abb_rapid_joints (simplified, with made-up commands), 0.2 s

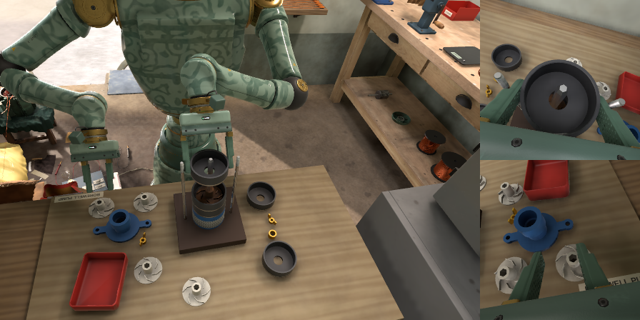R joints 22 62 -43 133 36 -81 -92, 455 -279 95, 71 0 -70, -1 -100 -1, 42. L joints 72 8 -66 104 69 -130 -64, 552 -4 249, 72 0 -70, 0 -100 0, 87. Torso joints 328. Base. Camera 998 -91 782, -63 22 -74, 23 97 10
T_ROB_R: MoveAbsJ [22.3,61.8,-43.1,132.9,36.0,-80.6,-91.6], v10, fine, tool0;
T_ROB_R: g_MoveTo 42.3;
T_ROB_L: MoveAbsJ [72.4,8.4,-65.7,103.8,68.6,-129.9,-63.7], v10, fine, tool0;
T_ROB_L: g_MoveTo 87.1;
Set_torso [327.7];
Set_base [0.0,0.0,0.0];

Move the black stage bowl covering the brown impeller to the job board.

T_ROB_R: MoveAbsJ [28.4,53.1,-44.3,134.6,42.5,-95.0,-89.4], v300, fine, tool0;
T_ROB_L: MoveAbsJ [76.8,6.8,-62.2,103.8,77.2,-137.9,-60.4], v300, fine, tool0;
T_ROB_L: g_MoveTo 77.1;
Set_base [-0.1,0.0,0.0];
